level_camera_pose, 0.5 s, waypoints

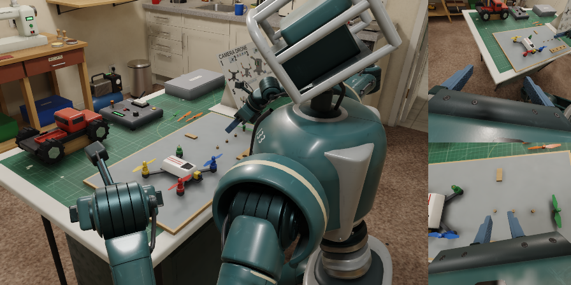R 67 571 1148, -56 79 26, 41 -1 91, 34. L -167 406 501, -27 58 76, 94 1 33, 110. Base. Camera 674, 0 48 87, 100 -1 0
R517643537444579526541499591034 L458601375473558576594501533110 B500500500

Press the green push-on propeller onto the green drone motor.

R529647563466578553584500554034
